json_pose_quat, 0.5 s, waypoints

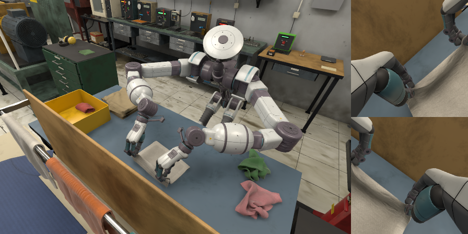R 888 -77 65, 17 3 -98, 98 11 18, 0, tips 22 51 151, 29 73 154, 6 70 153. L 901 132 63, 16 -4 -99, -94 29 -17, 0, tips 22 -51 151, 29 -69 154, 6 -67 153. Base. Camera 1312 461 825, -65 -45 -61, -60 80 5
{"right": {"position": [0.888, -0.077, 0.065], "rotation": [0.056, 0.662, 0.744, 0.068], "gripper": 0.000, "thumb": [0.022, 0.051, 0.151], "index": [0.029, 0.073, 0.154], "middle": [0.006, 0.070, 0.153]}, "left": {"position": [0.901, 0.132, 0.063], "rotation": [0.051, -0.594, 0.800, -0.066], "gripper": 0.000, "thumb": [0.022, -0.051, 0.151], "index": [0.029, -0.069, 0.154], "middle": [0.006, -0.067, 0.153]}, "base": [0.000, 0.000, 0.000]}

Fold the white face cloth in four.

{"right": {"position": [0.852, -0.073, 0.078], "rotation": [0.108, 0.655, 0.737, 0.126], "thumb": [0.025, 0.074, 0.141], "index": [0.029, 0.054, 0.147], "middle": [0.007, 0.065, 0.151]}, "left": {"position": [0.864, 0.135, 0.077], "rotation": [0.097, -0.589, 0.791, -0.130], "thumb": [0.024, -0.073, 0.141], "index": [0.029, -0.052, 0.147], "middle": [0.007, -0.061, 0.150]}}
